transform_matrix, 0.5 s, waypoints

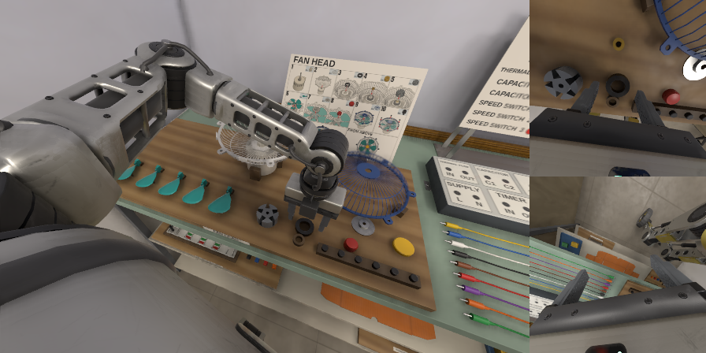R 206 -365 258, 0 0 -100, -76 65 0, 110. L 371 90 60, 0 0 -100, 12 -99 0, 64. Base. Head 32 47. Camera 108 42 478, 58 36 -73, 53 -85 0
right matrix: -0.653 -0.757 0.004 0.206 -0.757 0.653 -0.002 -0.365 -0.001 -0.005 -1.000 0.258; gripper: 0.110
left matrix: 0.992 0.124 0.004 0.371 0.124 -0.992 0.002 0.090 0.004 -0.002 -1.000 0.060; gripper: 0.064
base: 0.000 0.000 0.000
head: 0.561 0.819

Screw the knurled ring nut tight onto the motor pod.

left matrix: 0.992 0.124 -0.003 0.371 0.124 -0.992 -0.002 0.089 -0.004 0.002 -1.000 0.035
